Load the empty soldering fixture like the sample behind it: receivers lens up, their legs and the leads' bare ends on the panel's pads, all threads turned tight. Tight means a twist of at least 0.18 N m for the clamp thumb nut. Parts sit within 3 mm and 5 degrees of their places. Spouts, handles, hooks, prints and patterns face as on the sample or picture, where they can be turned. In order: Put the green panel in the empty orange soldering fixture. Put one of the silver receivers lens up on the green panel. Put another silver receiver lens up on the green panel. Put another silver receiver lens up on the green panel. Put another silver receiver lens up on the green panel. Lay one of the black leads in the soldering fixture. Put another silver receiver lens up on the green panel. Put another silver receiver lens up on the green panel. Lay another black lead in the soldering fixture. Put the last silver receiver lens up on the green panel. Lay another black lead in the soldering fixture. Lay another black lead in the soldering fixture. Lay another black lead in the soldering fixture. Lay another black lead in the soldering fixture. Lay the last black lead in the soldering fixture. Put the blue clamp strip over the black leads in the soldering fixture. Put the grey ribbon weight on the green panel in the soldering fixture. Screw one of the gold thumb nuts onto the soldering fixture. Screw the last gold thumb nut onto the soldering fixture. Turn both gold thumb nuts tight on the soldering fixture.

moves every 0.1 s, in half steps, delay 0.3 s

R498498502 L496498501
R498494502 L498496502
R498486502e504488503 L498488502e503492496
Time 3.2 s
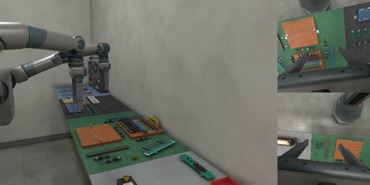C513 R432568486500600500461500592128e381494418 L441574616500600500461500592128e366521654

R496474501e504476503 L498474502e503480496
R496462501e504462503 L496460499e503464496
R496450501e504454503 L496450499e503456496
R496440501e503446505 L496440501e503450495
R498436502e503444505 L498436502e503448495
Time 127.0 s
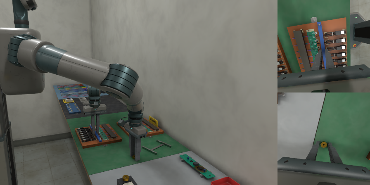C513 R497639496500600500446500584038e484528424 L436634558500600500409500458013e416548639

hold
R498496499 L497498501
R498486499 L497488501
R497470501 L499474504501498498500
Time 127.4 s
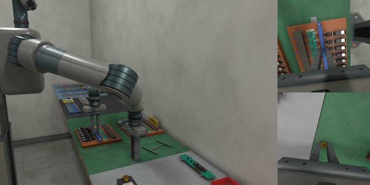C513 R497639496500600500446500584023e484528424 L436634558500600500409500458019e416549639

R491448507500496500500 L508462514499496497500
R482434512498490499500 L518460526498492499500
R461440528497478501500e513470516 L537472553496484499500e479466543
R439458547498464499500e518480537 L555486579494478498519e464468555
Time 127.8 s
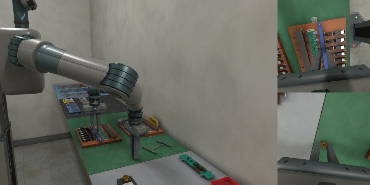C513 R497636496500600501446500584023e484528423 L436632559500600501410500457019e417548639

R411480571499448502500e525496563 L576496604493472495500e450470564
R390492586500436500500e527510585 L587498619491468495500e446474563
R376496594500430500500e530518606 L592498628492464493500e449474553
R371498596500428500500e528520622 L596498629494464493500e455480545
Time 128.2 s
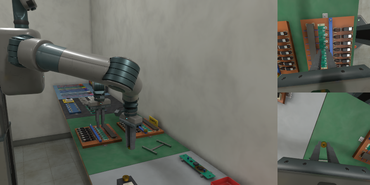C513 R490627502501600500433501575023e486523424 L443627569501600498414500448033e413542646

R369498595499428502500 L596496629494464493500
R374498593499430502500 L596498629495466492500
R389498582502438501500 L595498631495466492500
R410498566502448501500 L597498632495466492500
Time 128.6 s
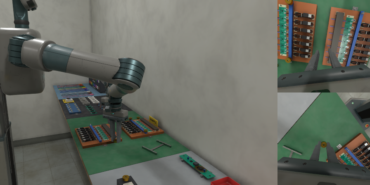C513 R469626518501600500408501540023e491525441 L460627591505600494427500431038e404538656

R438504545502464501500 L598498630495464492500
R463508524500478500500 L597496627497464490500
R483508511 L595496622497466490500
L589500615499468491500
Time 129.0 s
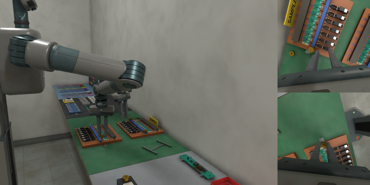C513 R450626533501600500400501504023e493528464 L478627615510599492444499417038e400536660

R498500499 L575510595499472491500
L556524573500478494500
L533534543502486494500
L516536519
